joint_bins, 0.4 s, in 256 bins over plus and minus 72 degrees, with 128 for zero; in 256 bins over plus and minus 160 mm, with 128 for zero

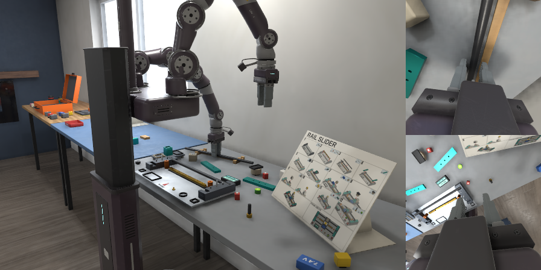R joints 34 10 11 127 0 32 -14, 303 -352 390, 0 0 -100, -35 -94 0, 39. L joints -2 82 24 47 0 26 106, 515 174 24, 0 0 -100, 97 25 0, 29. Torso joints 908. Base. Camera -586 -1141 567, 59 77 -24, 79 -61 -1

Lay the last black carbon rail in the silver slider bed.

128 128 128 128 128 128 128 105 128 129 127 127 128 129 128 0 128 128 128 128
